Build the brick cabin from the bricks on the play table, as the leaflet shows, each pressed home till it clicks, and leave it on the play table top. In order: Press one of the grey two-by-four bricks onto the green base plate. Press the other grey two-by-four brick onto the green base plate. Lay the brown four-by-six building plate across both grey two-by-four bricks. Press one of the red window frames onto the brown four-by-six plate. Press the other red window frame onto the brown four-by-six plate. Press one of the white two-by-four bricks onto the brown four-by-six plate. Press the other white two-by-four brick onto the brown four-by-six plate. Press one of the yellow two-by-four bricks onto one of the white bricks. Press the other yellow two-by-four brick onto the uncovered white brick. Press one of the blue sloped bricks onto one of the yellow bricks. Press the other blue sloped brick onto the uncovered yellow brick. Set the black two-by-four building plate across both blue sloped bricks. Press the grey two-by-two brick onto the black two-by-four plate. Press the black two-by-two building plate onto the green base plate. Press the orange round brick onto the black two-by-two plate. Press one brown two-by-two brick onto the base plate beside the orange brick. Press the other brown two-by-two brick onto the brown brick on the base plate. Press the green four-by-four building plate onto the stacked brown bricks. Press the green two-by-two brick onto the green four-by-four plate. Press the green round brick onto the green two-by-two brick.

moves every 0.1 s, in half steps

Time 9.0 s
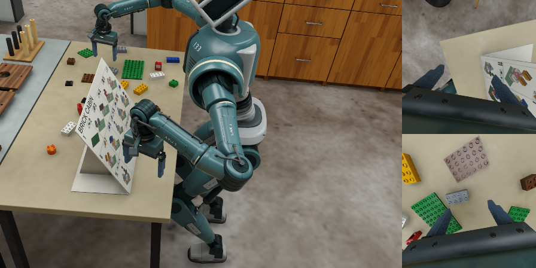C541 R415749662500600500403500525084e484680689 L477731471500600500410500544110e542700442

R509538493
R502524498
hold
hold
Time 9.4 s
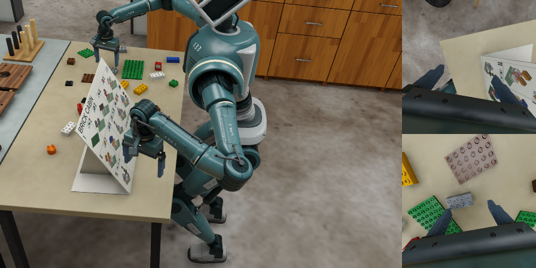C541 R416754661500600500403500525084e484682689 L477731471500600500410500544110e542700442

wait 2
R504502496500500500497
R511504491500500500493
R519510486
R520514484500500500497
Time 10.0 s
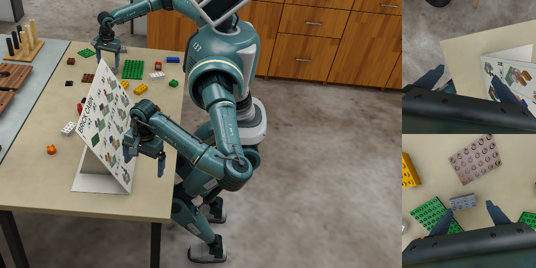C541 R418755659500600500403500525077e485682689 L477731471500600500410500544110e542700442

R515518486500498500500
R509522493
R504520498
R500516500500500500497
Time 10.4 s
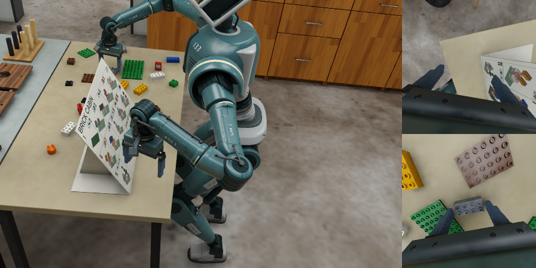C541 R421759657500600500403500524074e485684690 L477731471500600500410500544110e542700442

R500512500
R500508500500500500485
hold
R500502500
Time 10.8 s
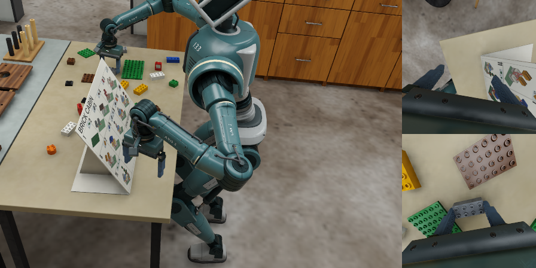C541 R421761657500600500403500524063e485685689 L477731471500600500410500544110e542700442

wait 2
R502488500500498500490
R506470497500496500500
R523446494500490500500
R549434487500482500500e535468527
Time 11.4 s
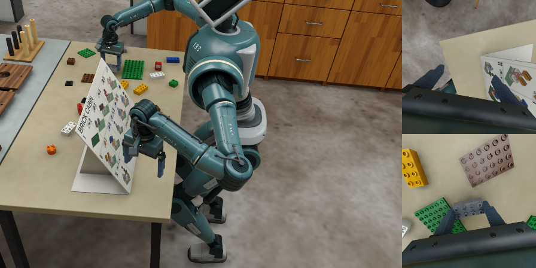C541 R423755656500600500402500520062e487682691 L477731471500600500410500544110e542700442

R578448480500476500500e550470535
R600474475500474500500
R594504476500478498500
R570526481500484498500
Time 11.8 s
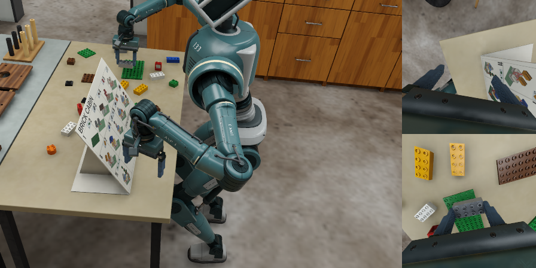C541 R441748652499600501400499503062e498679699 L477731471500600500410500544110e542700442

R541538488500490498500
R516536496
R502522500500498500500
hold
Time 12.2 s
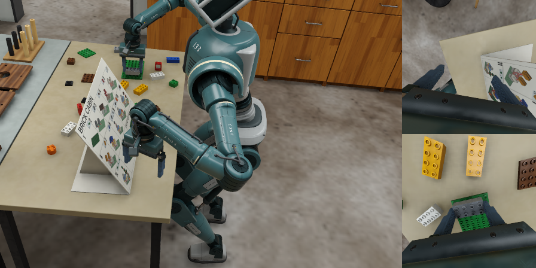C541 R447755650500600501400500498062e500681700 L477731471500600500410500544110e542700442

hold
hold
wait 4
R498504500
R496508500
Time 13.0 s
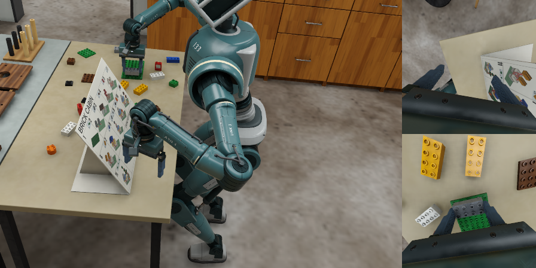C541 R446756650499600501400499498062e499681700 L477731471500600500410500544110e542700442

R496510500
R498510502
R500510502
R500512500
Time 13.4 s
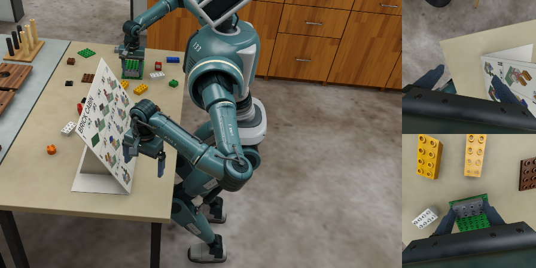C541 R446758650499600501400499498062e499682699 L477731471500600500410500544110e542700442

R500516500
R500520500
R500524500500500498500
R500528500
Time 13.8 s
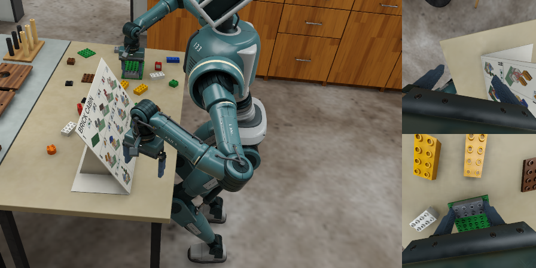C541 R446760650500600501400500498063e498683699 L477731471500600500410500544110e542700442

R502524500
hold
hold
R502512502
R502502502498500500510
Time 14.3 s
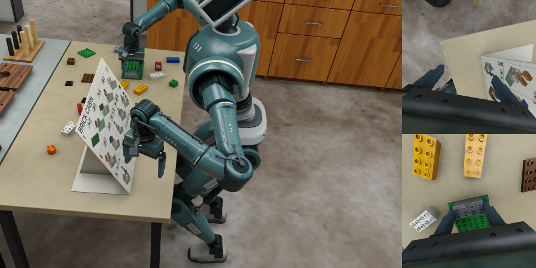C541 R446760650500600500400500498062e498683699 L477732471500600500410500544110e542700442

R502500500500500500508
hold
hold
hold
hold
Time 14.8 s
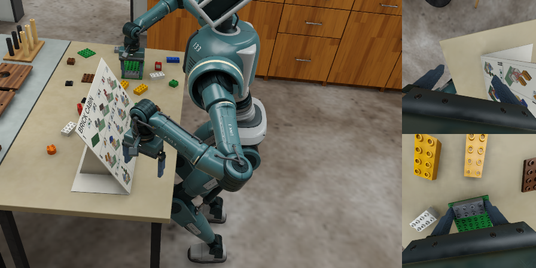C541 R446760650500600501400500498070e498683699 L477731471500600500410500544110e542700442

R498486502
R497472506500498500500
R490452523
R483442546500496500504
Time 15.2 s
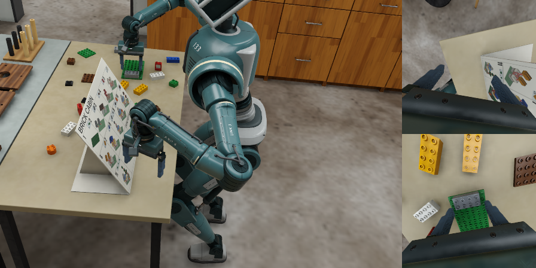C541 R445752654500600501400500497070e500681700 L477731471500600500410500544110e542700442

R473452573500496500500e530478513
R466470594500496500505
R461482605500494500500
R461490605500492500503
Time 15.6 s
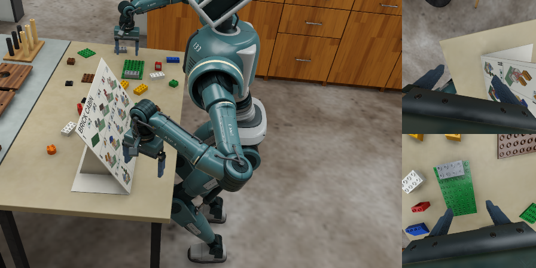C541 R437745674500600500400500492079e506678702 L477731471500600500410500544110e542700442

R461494607502494500500
R461496607502494500500
R461500607502494500500
R462508600500494502500
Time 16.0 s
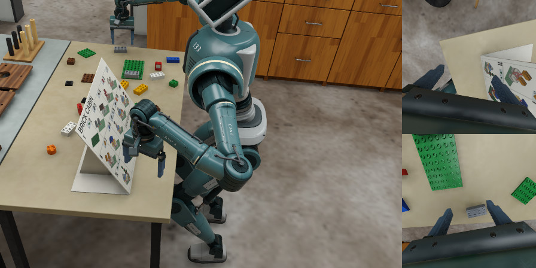C541 R429745698500600500401500488079e504679702 L477731471500600500410500544110e542700442

R470526580500496502500
R480540554502496500503
R489542525502498500500
R495534509
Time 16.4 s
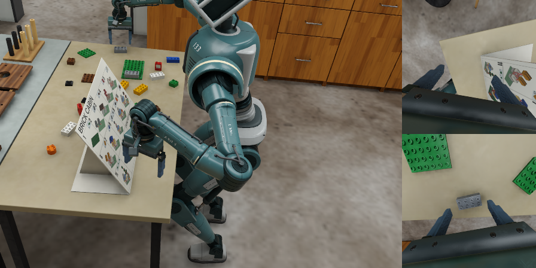C541 R426752707500600499401500486082e499682699 L477731471500600500410500544110e542700442

R500520500
hold
R500500500
hold
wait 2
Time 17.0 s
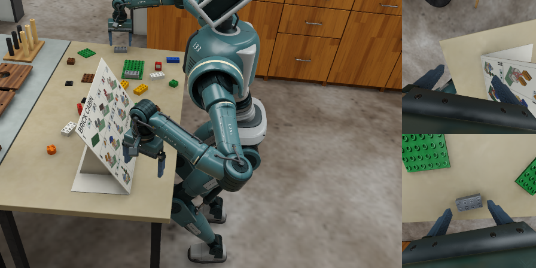C541 R426754708500600500401500486082e499683699 L477731471500600500410500544110e542700442

R500512500500500500495e496496498
R498524500500500500491
R498530500
R500528498
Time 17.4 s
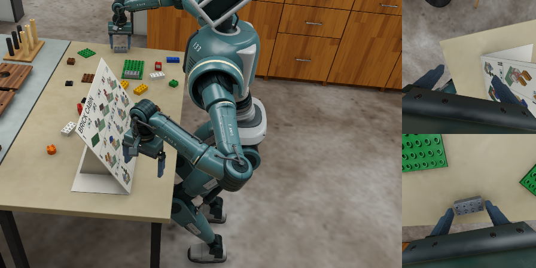C541 R425759708500600500401500486073e497684698 L477731471500600500410500544110e542700442

R500518500
R500508500500500500483
R500504500
hold
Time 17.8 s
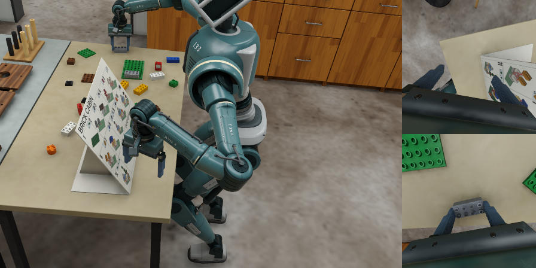C541 R425761708500600500401500486063e497685698 L477731471500600500410500544110e542700442

hold
R502486498
R505468491
R515446468500504500490
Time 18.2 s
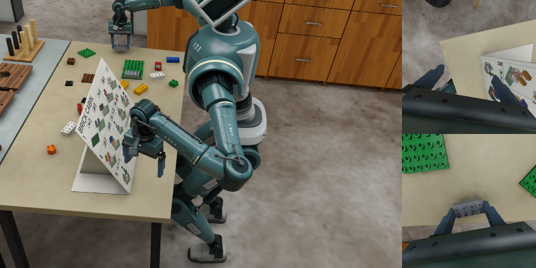C541 R426756706500600500401500487063e498683699 L477731471500600500410500544110e542700442

R528438441500506500500
R543452415500508500500
R552474398498510500500
R557488388498510498500
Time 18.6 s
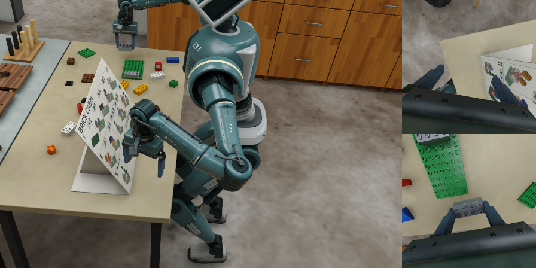C541 R436747686499600500400499493062e507680703 L477731471500600500410500544110e542700442

R557496388498508498500
R550516400498508498500
R540532421498506498500e496500496
R523540453
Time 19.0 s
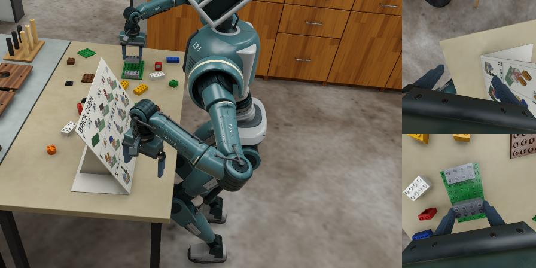C541 R445751667500600500400500498062e509680704 L477731471500600500410500544110e542700442

R508536481
R502524496
hold
hold
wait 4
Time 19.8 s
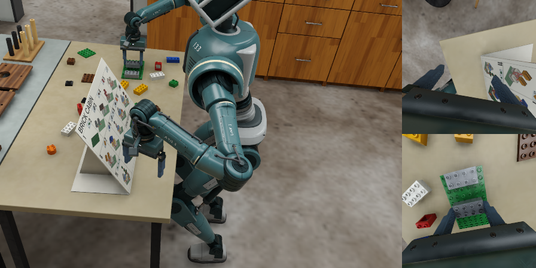C541 R446755666500600500400500498062e508681703 L477731471500600500410500544110e542700442

hold
R500506502500502500500
R500514502
R502516502
R500514500
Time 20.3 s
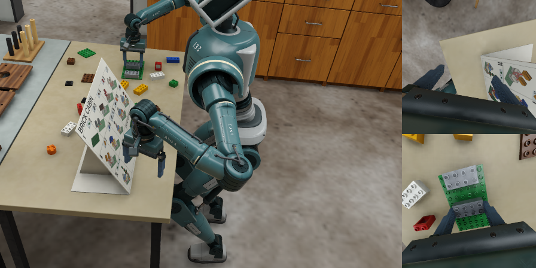C541 R446758666500600500400500499062e508682703 L477731471500600500410500544110e542700442

R500516500
R500520500
R500524500
R502530500
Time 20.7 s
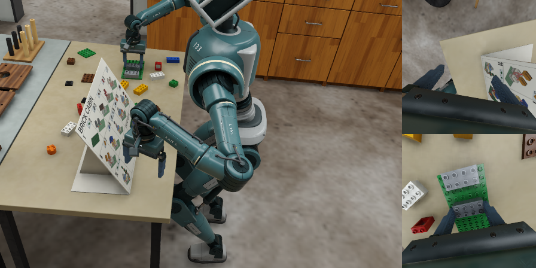C541 R446759666500600500400500499063e507682703 L477731471500600500410500544110e542700442

R502526500
hold
hold
R500514500
R500502500500500500510
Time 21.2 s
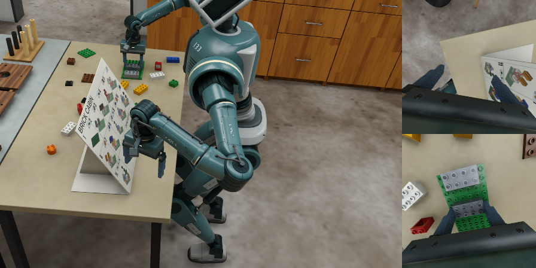C541 R446759666500600500400500499063e507682703 L477732471500600500410500544110e542700442

R500500500500500500508
R500498500
hold
hold
hold
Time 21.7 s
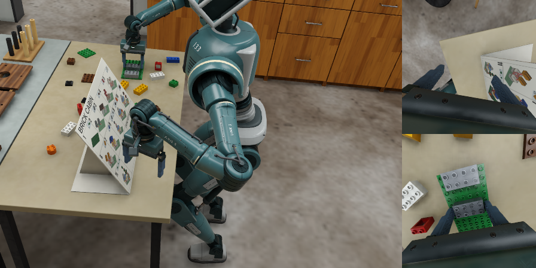C541 R446759666500600500400500499070e507682703 L477731471500600500410500544110e542700442

R500484500
R498466498500506500500
R485448492500524500500
R470438481500544500500
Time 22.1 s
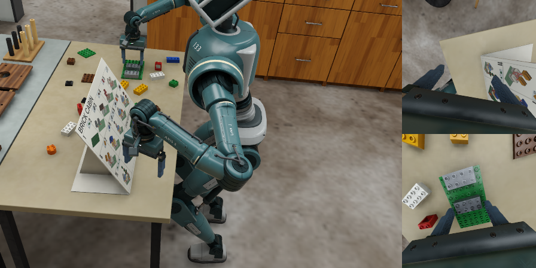C541 R444752666500600500400500507070e507681703 L477731471500600500410500544110e542700442

R450450467500560500500
R433470457500572498503e430484465
R427488455500576498500e425484458
R429500455500576500500
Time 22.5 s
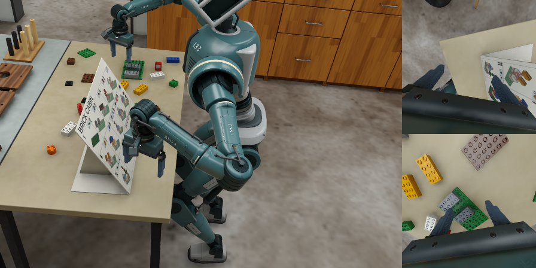C541 R431745657501600500416500555073e494677696 L477731471500600500410500544110e542700442

R431506457500576500500
R431506455500578500500
R429510453500578502500
R425516454500576502500
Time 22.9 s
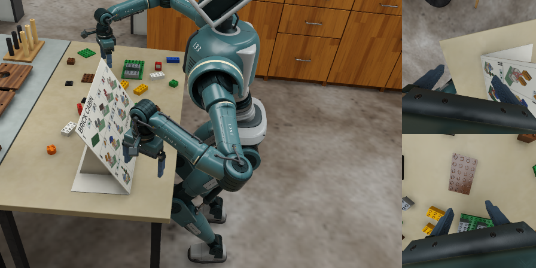C541 R416746647501600500461500592073e479678684 L477731471500600500410500544110e542700442

R433532457500566502503
R446546465500552500500
R470548481500530500500
R489538495500512502500
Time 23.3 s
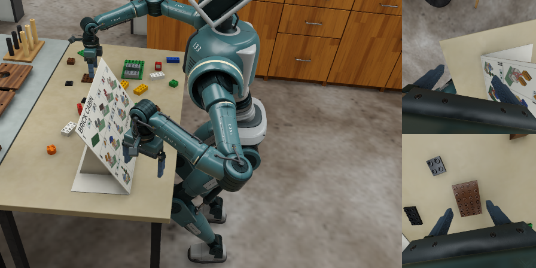C541 R404754640501600500498500600076e470684672 L477731471500600500410500544110e542700442

R500520502
R500506500
hold
hold
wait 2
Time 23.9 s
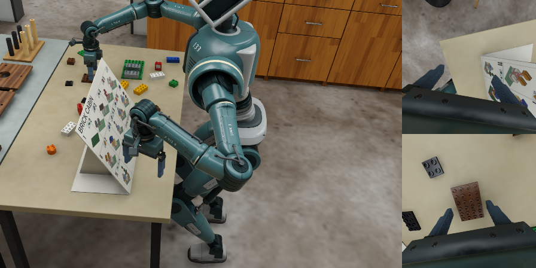C541 R404757640500600501500499600076e470685672 L477731471500600500410500544110e542700442

hold
R500508500498500500492
R500514500498500500486
R498518500
R498516500
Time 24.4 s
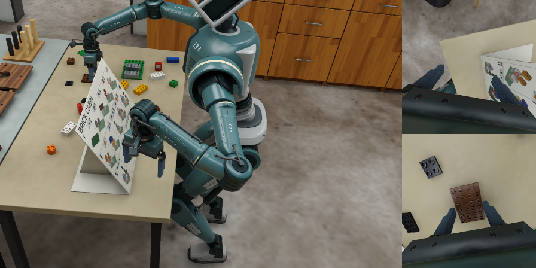C541 R404760640500600500500500600062e470686672 L477731471500600500410500544110e542700442

hold
hold
R500500500500500500487
hold
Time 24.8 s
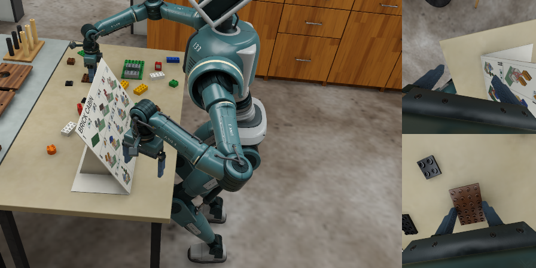C541 R404761640500600500500500600057e469687671 L477731471500600500410500544110e542700442

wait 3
R500500500500500500490
hold
hold
R500488500500506500500
R504474502500514500500
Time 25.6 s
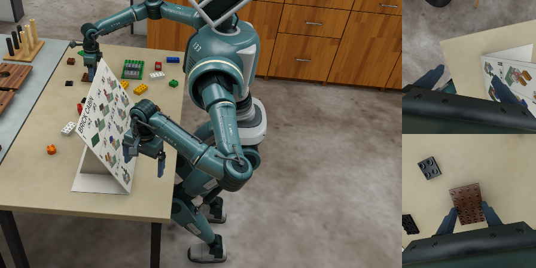C541 R404759640500600500503500600057e470686672 L477731471500600500410500544110e542700442

R517454508500530500500
R534442515500546500500e524460538 Le502500500
R551446523500560498500e537458548
R563460528500568498500
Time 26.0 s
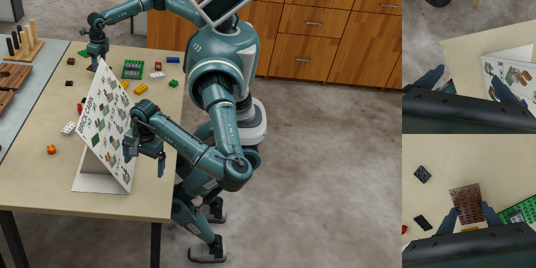C541 R412748644499600500539500592057e475679679 L477731471500600500410500544110e542700442

R567474529500572498500
R570482531500574498500
R569486529500574498500
R567488529500574498500
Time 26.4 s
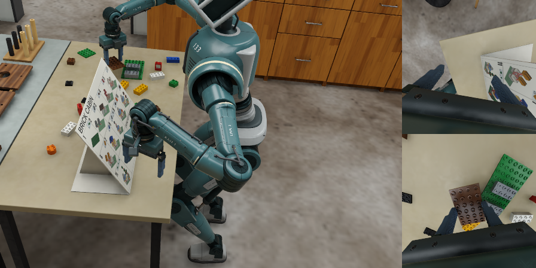C541 R428744650500600500582500557057e487676691 L477731471500600500410500544110e541701442

R572490531500574498500
R576498532500572498500
R570512531498562500500
R557526524498548500500
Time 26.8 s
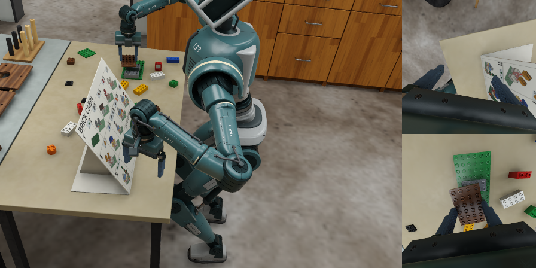C541 R443745657499600500599501511057e501677700 L477731471500600500410500544110e541701442

R533534513500530498500e523508512
R511532505502514498500e502502502
R500518502
R500506500
